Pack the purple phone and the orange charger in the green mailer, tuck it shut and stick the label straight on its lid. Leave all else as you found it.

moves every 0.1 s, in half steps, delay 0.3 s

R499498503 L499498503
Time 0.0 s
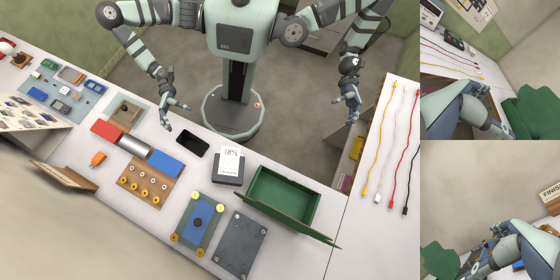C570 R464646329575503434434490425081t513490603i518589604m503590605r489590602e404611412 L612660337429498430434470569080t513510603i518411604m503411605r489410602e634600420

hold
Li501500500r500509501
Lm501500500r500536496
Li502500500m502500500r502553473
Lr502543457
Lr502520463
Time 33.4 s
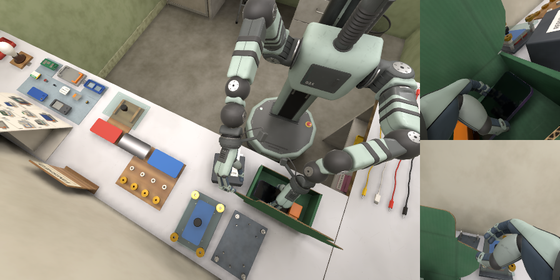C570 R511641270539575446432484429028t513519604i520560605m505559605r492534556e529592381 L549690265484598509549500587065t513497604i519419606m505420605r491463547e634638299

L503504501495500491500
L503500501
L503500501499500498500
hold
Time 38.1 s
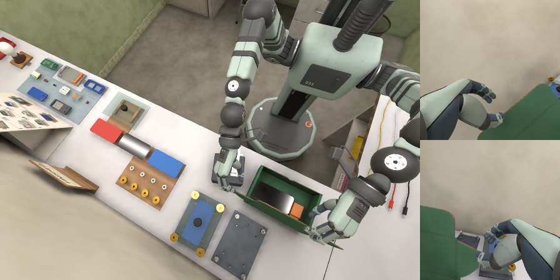C570 R511641270539575446432484429028t513519604i520560605m505559605r492534556e529592381 L550619245458588477544542579029t512481604i519441605m505440605r491466555e635610311

L503500501
L503508501t500497500i500502500m500503500
L504520498499500503500t500496500i500504500m500504500
L504532498m500504500
L504540498t500497500i500504500m500504500e518528473
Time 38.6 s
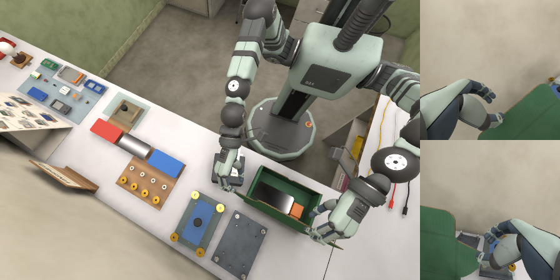C570 R511641270539575446432484428028t513519604i520560605m505559605r492534556e529592381 L550619245458588477544542579030t512482604i520440605m505440605r491466555e636610311

L503538501t500497500i500504500m500504500
L503530501t500497500i500504500m500504500
L502518504t500497500i500504500m500504500
Lt500497500i500504500m500504500
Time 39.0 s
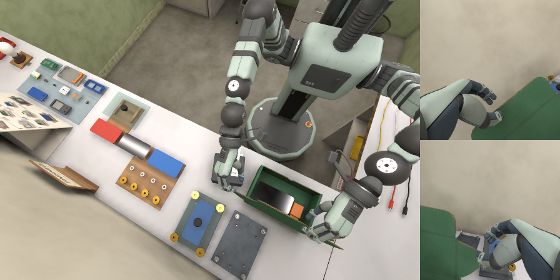C570 R511641269539575446432484428028t513519604i520560605m505559605r492534556e529592381 L551627244457587477544543579020t513478604i520444605m505445605r491466555e641615306

Lt500497500i500504500m500505500
Lt500497500i500504500m500505500
L501500502498500501500t500496500i500504500m500505500
L502500504496500502500i500505500m500505500
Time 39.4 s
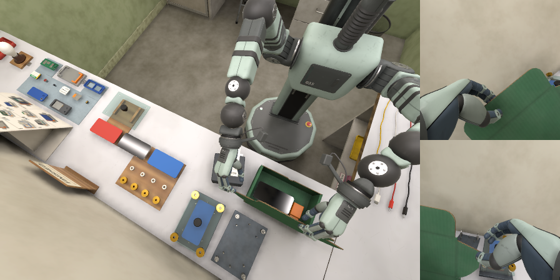C570 R511641270539575446432484428028t513519604i520560605m505559605r492534556e529592381 L551630244457587477544543579012t513474604i520449605m505450605r491466555e642616305

L508502512491498505500t500496500i500505500m500505500
L516506523480498510500t500496500i500505500m500503500
L521512532471500515500t500499499i500501499m500501499
L522520534468500516500t500495498i499503498m499503498r500500499
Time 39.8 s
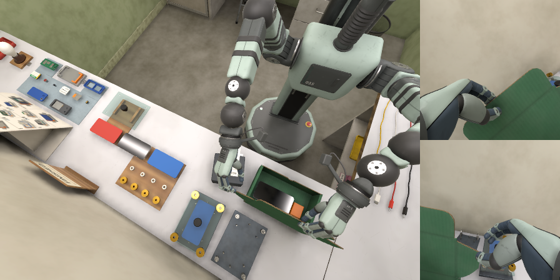C570 R511641270539575446432484428028t513519604i520560605m505559605r492534556e529592381 L550630245456586475543545578003t513471604i520454605m505456605r491466555e644617304

L518526531469500518500t501490497i498506497m499505497r500500497e558542477
L515532526471500517500t500490496i498507497m499506496e548546480
L514538522470500515500t500492497i498508497m500507496
L509548518469500514500r500500498
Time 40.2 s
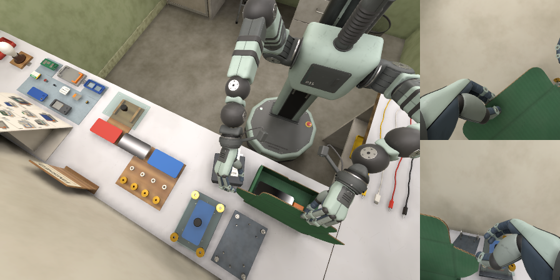C570 R512640270539575446432484428028t513519604i520560605m505559605r492534556e529592381 L554632251447574458537564567000t513468604i520454605m505457605r491466555e658623299

L504554512470500515500t499496499r500500498
L499564503473500514500t500494498i499508497m499507496r500500498
L495568494476500510500r500499498
L495558491479500508500r500499498
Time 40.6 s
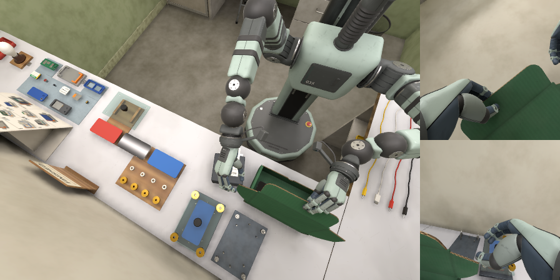C570 R512640270539575446432484429028t513519604i520560605m505559605r492534556e529592381 L556635255439557445528580553000t514465602i520453606m506455605r491466552e665628297

L497528495t501492497i498506498m498509496
L498504501504502495500t501490496i498505498r500499498
L498486501519502488500m499511496
L499478498524500486500e519502502
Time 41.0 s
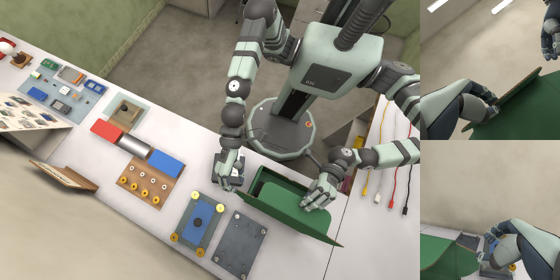C570 R511641269539575446432484428028t513519604i520560605m505559605r492534556e529592381 L556644255434538435518592536001t513467603i520455605m506452606r491465549e663632296

L498474496524500486500t501494498i500503499m500506498e507500501
L497476495520500487500t500499500i501500500m499499500e494494501
L500476496517500489500t500501500i500499500m499498500e490488503
L504476503515500490500i499499500m500497500e491484505
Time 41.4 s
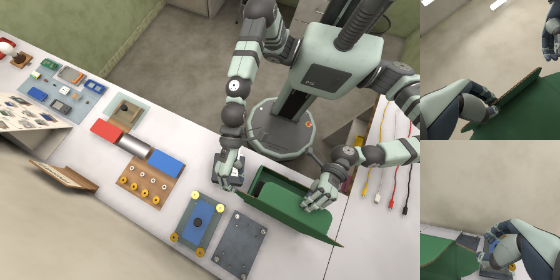C570 R512641270539575446432484428028t513519604i520560605m505559605r492534556e529592381 L556641255437550440524585546000t513467603i519455605m506454606r491464547e666631296

L511472512512500494500t500501500i499499500m500498500e496484505
L523472524510500497500t500502500i500499500m500498500
L539476519513500500500t500504500i500496500m499495500
L555484494521500503500t500509501i500490500m500492500r500501504
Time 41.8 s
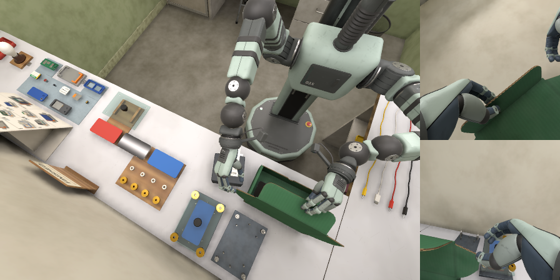C570 R511641269539575446432484428028t513519604i520560605m505559605r492534556e529592381 L556636255441562448531577556003t513468603i520453605m505451606r491464547e665628297

L570494471530498505500t500512501i500488500m500491500
L579500457536498504500t500509501i500492500r500501505
L581502452538500505500r500501505e548514507
L578504451539500507500m500499499e541518506
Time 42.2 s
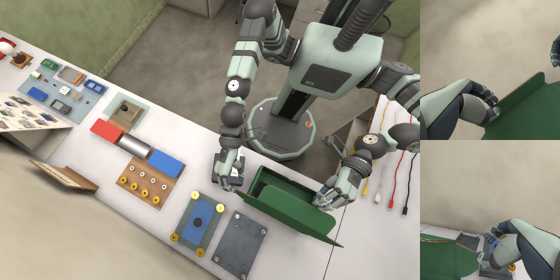C570 R511640270539575446432484428028t513519604i520560605m505559605r492534556e529592381 L565632256441567456530569566016t513474604i520446605m505445606r491465549e673627299

L570508449539500507500
L551512445537498506500
L524518445537498506500
L500528442538500505500
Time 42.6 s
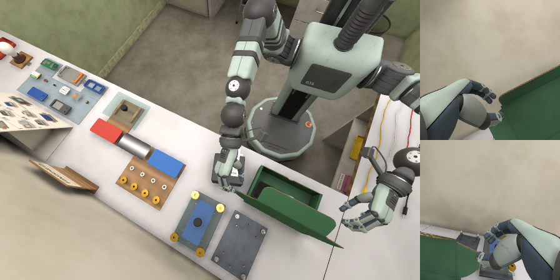C570 R512641269539575446432484428028t513519604i520560605m505559605r492534556e529592381 L582634246438574476527549583028t513481604i520441605m505440605r491466555e682629301

L486526446534500505500r500500501
L485520461524500503500
L491512478514498502500
L496504493505498502500
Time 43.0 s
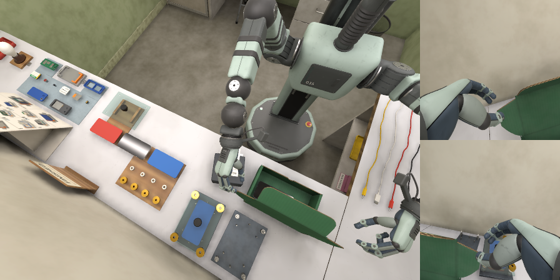C570 R512640270539575446432484429028t513519604i520560605m505559605r492534556e529592381 L586637235435576494525528593028t513481604i520441605m505440605r491466555e677629299

hold
hold
hold
hold
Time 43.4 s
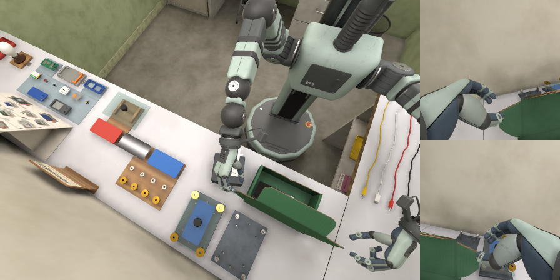C570 R512641269539575446432484428028t513519604i520560605m505559605r492534556e529592381 L584641230433574504524517596028t513481604i520441605m505440605r491466556e670628298

hold
L499498503
hold
L499500503
L499500503
hold
Ri500499500 Lt500499500i500501500
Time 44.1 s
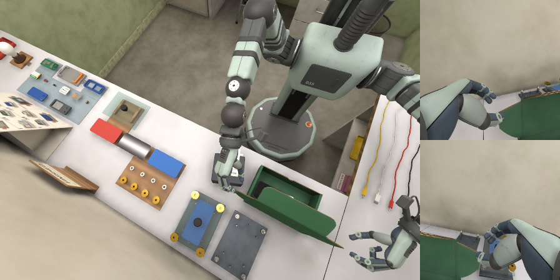C570 R512641269539575446432484428028t513519604i520560605m505559605r492534556e529592381 L584641230433574503523517596028t513481604i520441605m505440605r491466556e670628298

R506504499498500501500t500504500i500496500m500496500 L496504505t500496500i500504500m500504500
R512512494496500502500t500505500i500498500m500498500r500500499 L490510507498500501500t500494499i500503499m500502499r500500499
R519524488497500504500t500499500m501500500 L482520509496500502500t500499500i500501500m500500501r501500500
R523532484496500505500t500501500i500498500m500498500 L478528509495500503500t500498500i500502500m500502500
R524532481t500504500i500495500m500496500 L476528506t500497500i500504500m500504500
R518528482t500504500 L477526503i500505500m500505500
